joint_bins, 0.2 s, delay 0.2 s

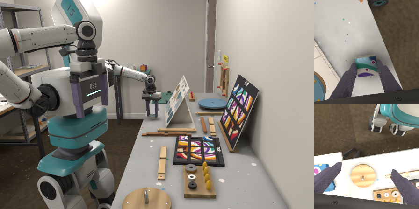R joints -19 133 58 115 -40 96 -123, 306 -212 368, 0 0 -100, 0 100 0, 128. L joints 85 125 -104 107 -93 72 -105, 154 613 31, 0 0 -100, -100 -4 0, 50. Torso joints 389. Base. Camera 832 -865 633, -38 87 -31, 92 39 -4

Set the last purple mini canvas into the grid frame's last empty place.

128 129 129 125 129 130 127 255 124 125 147 148 133 143 174 88 124 128 128 128
